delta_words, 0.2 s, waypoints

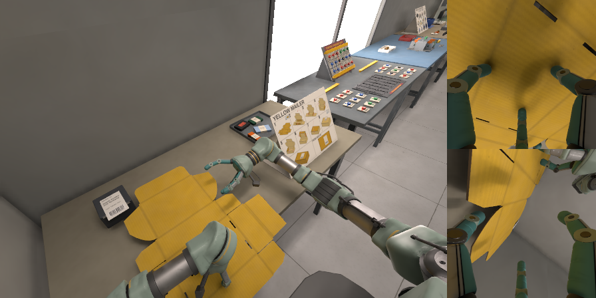R -54 589 511, -82 26 -51, -17 -96 -21, 133, tips 0 -75 146, 64 37 147, -64 37 147. L -80 681 259, -15 97 19, -98 -12 -17, 110, tips 0 63 147, 57 -30 146, -54 -30 146. Base. Camera 703, -4 64 77, 100 6 0

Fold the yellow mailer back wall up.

R left 41 down 1 near 35 tipnear 4 cw 4 tipleft 6 open 1t500500500i500500500m500500500 L left 2 down 8 tipaway 1 tipleft 1 close 1t500500500i497499501m500499501 B500500500
